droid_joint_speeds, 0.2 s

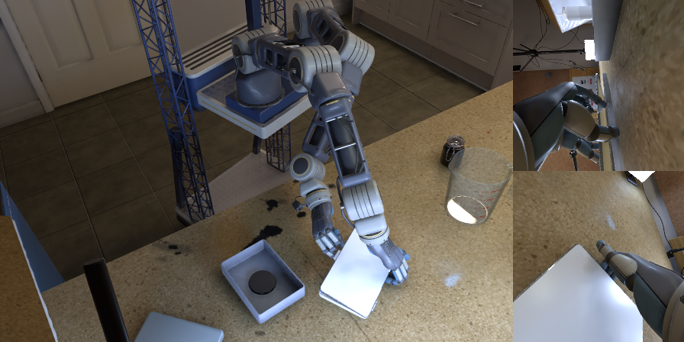R joints 20 67 -10 60 35 39 -57, 818 -376 9, -26 -4 -97, 95 16 -26, 0, tips 54 80 67, 19 69 88, 4 71 93, -12 69 89. L joints -32 77 38 70 30 -46 -100, 728 -416 32, 73 6 -69, -36 88 -31, 27, tips 13 -5 104, 18 -53 105, 6 -37 62, -8 -28 56. Torso joints 558. Camera 1105 -976 909, -56 49 -67, 71 70 -8

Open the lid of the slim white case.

[0.03, -0.02, 0.05, 0.05, 0.04, -0.09, -0.05, 1.00, 0.000, 0.000, 0.000, 0.000, 0.000, 0.000, 0.000, 0.000, 0.000, 0.000, 0.000, 0.000, -0.21, 0.08, -0.01, -0.25, 0.43, -0.31, -0.46, 0.67, 0.009, 0.003, 0.002, 0.000, 0.000, 0.000, 0.000, 0.000, 0.000, 0.000, 0.000, 0.000, 0.006]
